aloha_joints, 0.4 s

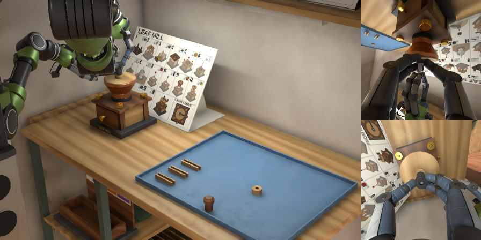R joints -50 51 58 -31 -88 -125, 557 272 235, -5 1 -100, -98 17 5, 17, tips 0 -17 144, 12 16 145, -12 17 146. L joints 38 -11 125 38 -61 -152, 495 326 198, 59 -57 -57, 70 72 0, 4, tips 0 13 145, 12 -8 147, -12 -9 146. Torso joints 713. Base. Camera -564 -1135 880, 64 64 -44, 70 -72 -3
[0.661, -0.184, 2.180, 0.655, -1.073, -2.658, 0.03, 0.000, 0.013, 0.145, 0.012, -0.008, 0.147, -0.012, -0.009, 0.146, -0.876, 0.892, 1.005, -0.548, -1.538, -2.177, 0.13, 0.000, -0.017, 0.144, 0.012, 0.016, 0.145, -0.012, 0.017, 0.146, 0.713, 0.000, 0.000, 0.000]

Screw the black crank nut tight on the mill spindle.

[0.658, -0.183, 2.182, 0.651, -1.074, -2.655, 0.00, 0.000, 0.008, 0.143, 0.012, -0.004, 0.144, -0.012, -0.006, 0.144, -0.891, 1.012, 0.770, -0.673, -1.735, -1.705, 0.15, 0.000, -0.019, 0.144, 0.012, 0.018, 0.145, -0.012, 0.018, 0.146, 0.713, 0.000, 0.000, 0.000]
